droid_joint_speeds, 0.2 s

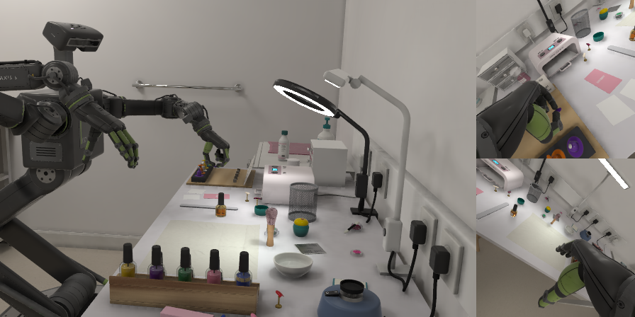R joints 44 121 -33 113 112 -58 6, 342 -477 203, 0 0 -100, 100 0 0, 96, tips 15 -12 123, 21 106 124, 4 106 125, -13 107 122, -28 104 102. L joints 86 44 -85 110 60 -66 63, 520 104 59, -1 -15 -99, -98 18 -2, 0, tips 17 -35 106, 19 -54 108, 7 -43 70, -10 -41 62, -21 -40 56. Torso joints 239. Base. Camera 741 -1560 455, -9 97 -21, 100 9 3

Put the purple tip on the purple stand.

[0.00, 0.00, 0.00, 0.00, 0.00, 0.00, 0.00, 0.00, 0.000, 0.000, 0.000, 0.000, 0.000, 0.000, 0.000, 0.000, 0.000, 0.000, 0.000, 0.000, 0.000, 0.000, 0.000, -0.02, 0.12, 0.02, 0.24, -0.05, -0.07, 0.12, 1.00, 0.000, 0.000, 0.000, 0.000, 0.000, 0.000, 0.000, 0.000, 0.000, 0.000, 0.000, 0.000, 0.000, 0.000, 0.000, 0.000, 0.000, 0.000, 0.00]
